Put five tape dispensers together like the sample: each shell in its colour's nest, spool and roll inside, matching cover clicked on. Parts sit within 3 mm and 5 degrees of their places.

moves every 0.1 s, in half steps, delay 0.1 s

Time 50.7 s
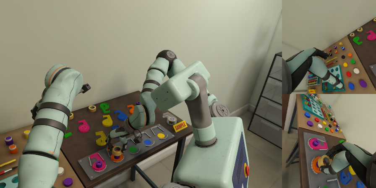C529 R491656416500600500403500523033t513514604i518560605m504561605e539582475 L442607389500600500589500454081t513510603i518411604m503410605e467598312

hold
hold
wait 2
R501498503
hold
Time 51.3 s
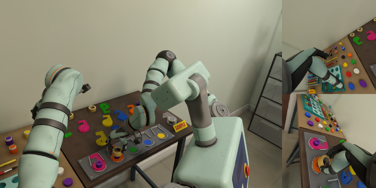C529 R491657416500600500403500522033t513514604i518560605m504561605e539583475 L442607389500600500589500454081t513510603i518411604m503410605e467598312

hold
hold
R502500501
R501504503
R501510503
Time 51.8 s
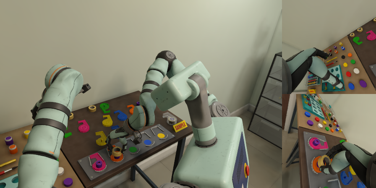C529 R490658417500600500403500522033t513514604i518560605m504561605e538583476 L442607389500600500589500454081t513510603i518411604m503410605e467598312

R502514501
R502514501
R502510501t501509499i500494499m500497499
R503506499t500503500i500498500m500499500
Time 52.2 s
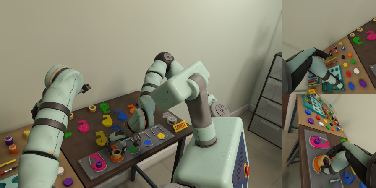C529 R490661417500600500403500522034t513514604i518560605m504561605e537585476 L442607389500600500589500454081t513510603i518411604m503410605e467598312

R503504499t500499500i500501500m500501500
Rt500499500i500501500
R503496499t500499500i500502500m500502500
Rt500498500i500502500m500503500
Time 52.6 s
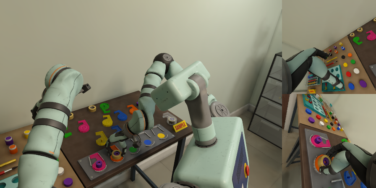C529 R490662417500600500403500522037t513512605i518562606m504562605e536586475 L442607389500600500589500454081t513510603i518411604m503410605e467598312

Rt500495500i500507500m500507500
Rt500496500
Rt500499500
R502496501
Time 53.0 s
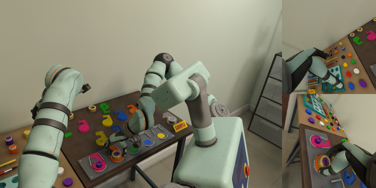C529 R490662417500600500403500522047t513509605i518568606m504569606e536586475 L442607389500600500589500454081t513510603i518411604m503410605e467598312

R502488501t500499500i499502500m500502500
R503478502
R499468509500498500500
R493464522
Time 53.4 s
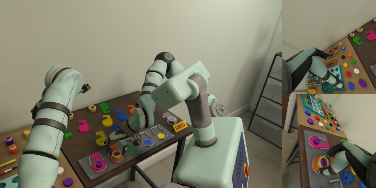C529 R490659417500600500402500522049t513508605i517570606m504570606e537585476 L442607389500600500589500454081t513510603i518411604m503410605e467598312

R483470541500496500500
R473480561500494500500
R466490576500494500500
R463494585500494500500e534532550
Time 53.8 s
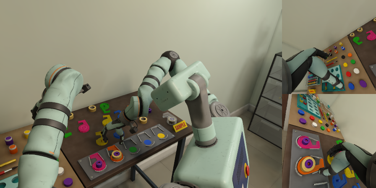C529 R484654430501600500402501518050t513508605i517570606m504570606e546587487 L442607389500600500589500454081t513510603i518411604m503410605e467598312

R462494587501492503500
R462494587501492503500
R461496589500492500500
R461496589500492500500
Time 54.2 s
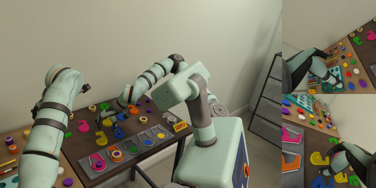C529 R476653447500600500401500513050t513508605i517570606m504570606e552592494 L442607389500600500589500454081t513510603i518411604m503410605e467598312

R459496588502492501500
R460498586502494501500
R462498587502494501500
R462496587501492503500
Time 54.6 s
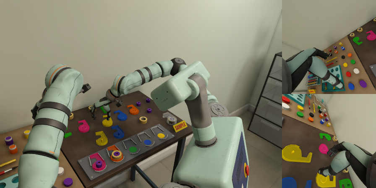C529 R466653469501600500400501507050t513508605i517570606m504570606e556600500 L442607389500600500589500454081t513510603i518411604m503410605e467598312

R462496587501492503500
R460498586502492501500
R460502586502492501500
R461508584502492501500e466532490
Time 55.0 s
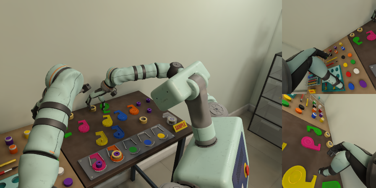C529 R456654488500600499400500501050t513508605i517570606m504570606e553607501 L442607389500600500589500454081t513510603i518411604m503410605e467598312

R467512574502494501500
R474516557502496501500
R484516537502496501500
R491514522
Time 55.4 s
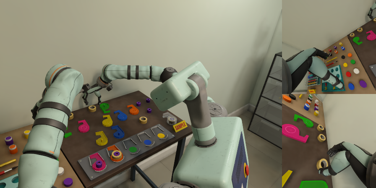C529 R450658502501600499400501497050t513508605i517570606m504570606e547613499 L442607389500600500589500454081t513510603i518411604m503410605e467598312

R496510510
R500508500
hold
hold
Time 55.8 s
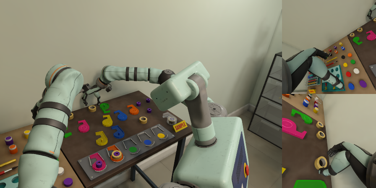C529 R449660503500600500400500496050t513508605i517570606m504570606e546614498 L442607389500600500589500454081t513510603i518411604m503410605e467598312

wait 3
R504496498
R505496496
hold
hold
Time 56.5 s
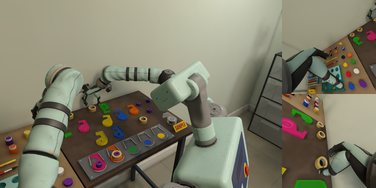C529 R450660503500600500400500496050t513508605i517570606m504570606e546614498 L442607389500600500589500454081t513510603i518411604m503410605e467598312

hold
R500506500
R500518500t500503500i500498500m500497500
R500522500t500508500i500492500m500491500
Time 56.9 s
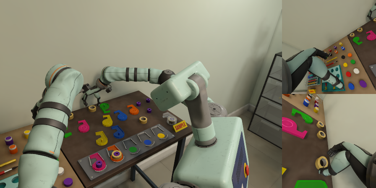C529 R449662503500600500400500496049t513508605i517570606m504570606e546615498 L442607389500600500589500454081t513510603i518411604m503410605e467598312

R503518499t500502500i501500500m500499500
R503508499t500507499i500496499m500498499
R504502498t500503500i500496500m500496500
Rt500504500i500495500
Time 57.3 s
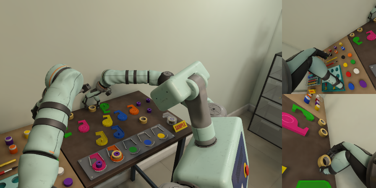C529 R449665503500600500400500496039t513514604i518566605m504566605e546617499 L442607389500600500589500454081t513510603i518411604m503410605e467598312

Rt500504500i500498500m500495500
Ri500498499m500500499
Rt500511498i500494499m500499499
Rt501516496i500490498m500496498
Rt501516496
R503496499t501511498i499492499m500495499
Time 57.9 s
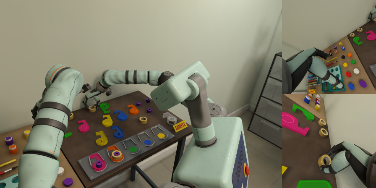C529 R449665503500600500400500496033t513517604i518563605m503563605e546617499 L442607389500600500589500454081t513510603i518411604m503410605e467598312

R503488499
R503478499
R501468498
R503460495
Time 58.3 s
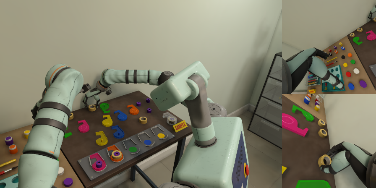C529 R449663504500600500400500496034t513517604i517563605m503563605e546616498 L442607389500600500589500454081t513510603i518411604m503410605e467598312

R506458487
R509462475
R514472452e508474498
R521482430
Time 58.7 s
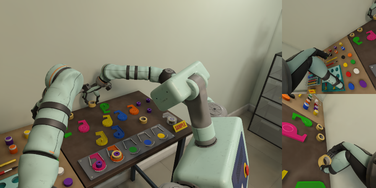C529 R450655499500600500400500496034t513517604i517563605m503563605e548610499 L442607389500600500589500454081t513510603i518411604m503410605e467598312

R525488412t500513498i500491498
R527492401t501514497i500490498m500494499
R529494398t501516497i500489498
R529496398
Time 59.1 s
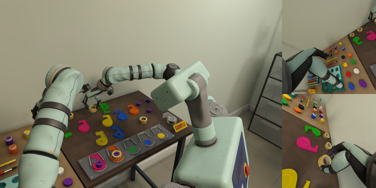C529 R454653483500600500400500497033t513517604i518562605m503563605e550605499 L442607389500600500589500454081t513510603i518411604m503410605e467598312

R529496398
R529496398
R527498397e477476476
R526496398e473474468
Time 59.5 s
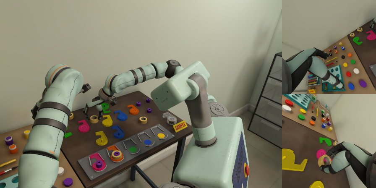C529 R460653460500600501400500497033t513517604i518562605m503563605e549600496 L442607389500600500589500454081t513510603i518411604m503410605e467598312

R528496399
R528498399
R526496398
R529496398
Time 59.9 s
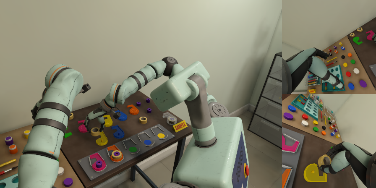C529 R467653435500600500400500497033t513517604i518562605m503563605e541593486 L442607389500600500589500454081t513510603i518411604m503410605e467598312

R529496398
R529498402
R526500414
R519500432
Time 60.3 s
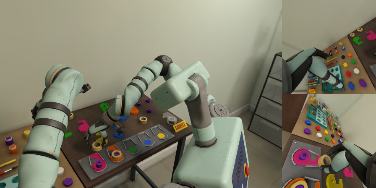C529 R472653413500600500400500497033t513517604i518562605m503563605e534588474 L442607389500600500589500454081t513510603i518411604m503410605e467598312

R514506452
R511512471
R507512488
R503508499
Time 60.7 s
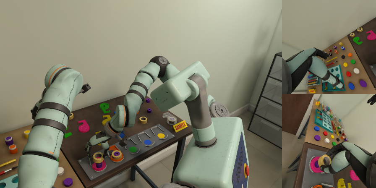C529 R475656404500600500400500497033t513517604i518562605m503563605e530588468 L442607389500600500589500454081t513510603i518411604m503410605e467598312

hold
hold
R503496499
hold
hold
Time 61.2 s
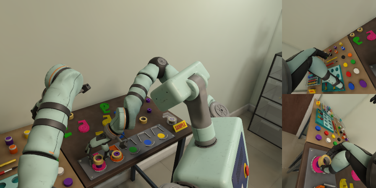C529 R475657404500600500400500496033t513517604i518562605m503563605e530588468 L442607389500600500589500454081t513510603i518411604m503410605e467598312

hold
R503498502
R502498504
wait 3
R504500500
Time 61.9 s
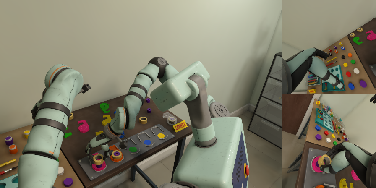C529 R475657404500600500400500496033t513517604i518562605m503563605e530588469 L442607389500600500589500454081t513510603i518411604m503410605e467598312

R504504500
R502510501
R502514501
R504514500
